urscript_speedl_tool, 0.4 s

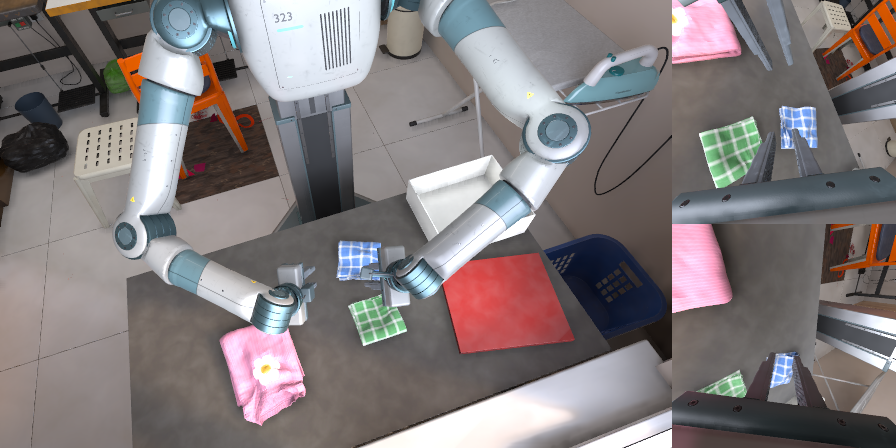R -127 924 423, 16 77 62, -4 -62 78, 31. L 24 928 424, -35 85 40, -6 -44 89, 30. Base. Camera 1048, -6 85 53, 100 7 0

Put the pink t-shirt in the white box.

speedl(in_tool([0.121, -0.054, -0.066, 0.39, 0.12, -0.27]), a=5) # right
rq_move(181) # right
speedl(in_tool([0.137, -0.028, 0.026, 0.40, -0.02, -0.08]), a=5) # left
rq_move(182) # left
set_base([0.000, 0.000, 0.000])
